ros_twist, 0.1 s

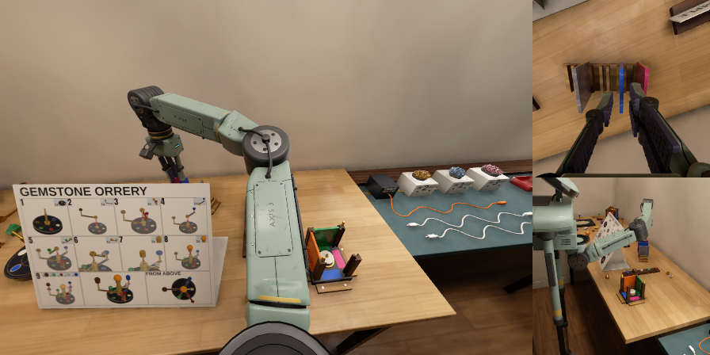R 702 369 133, 0 0 -100, 19 98 0, 22. Base. Camera 242 9 513, 78 8 -62, 10 -99 0

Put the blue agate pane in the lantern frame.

twist: {linear: {x: 0.000, y: 0.000, z: -0.051}, angular: {x: 0.00, y: 0.00, z: 0.00}}
gripper: {position: 0.022}
cmd_vel: {linear: {x: 0.000, y: 0.000}, angular: {z: 0.00}}
